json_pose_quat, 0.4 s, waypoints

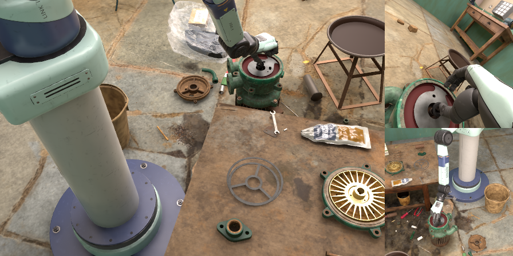R 694 76 338, 30 3 -95, 95 10 30, 34, tips 16 25 124, 24 74 125, 7 74 126, -10 40 66, -22 39 60. Camera -54 -648 1187, 32 55 -77, 82 -57 -6
{"arm": {"position": [0.694, 0.076, 0.338], "rotation": [0.103, 0.660, 0.735, 0.114], "gripper": 0.034, "thumb": [0.016, 0.025, 0.124], "index": [0.024, 0.074, 0.125], "middle": [0.007, 0.074, 0.126], "ring": [-0.010, 0.040, 0.066], "little": [-0.022, 0.039, 0.060]}}

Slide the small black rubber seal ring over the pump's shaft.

{"arm": {"position": [0.694, 0.076, 0.344], "rotation": [0.148, 0.652, 0.725, 0.166], "gripper": 0.040, "thumb": [0.015, 0.019, 0.125], "middle": [0.006, 0.074, 0.126], "little": [-0.021, 0.040, 0.060]}}
